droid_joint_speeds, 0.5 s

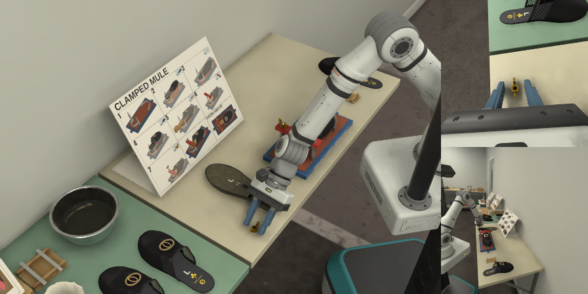R joints -95 37 113 104 23 47, -76 598 18, -42 50 -76, 77 64 0, 38. Torso joints 474. Base. Camera -956 851 1156, 72 -13 -68, -18 -98 0

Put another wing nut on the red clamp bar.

[0.00, 0.00, 0.00, 0.00, 0.00, 0.00, 1.00, 0.000, 0.000, 0.000, 0.000]
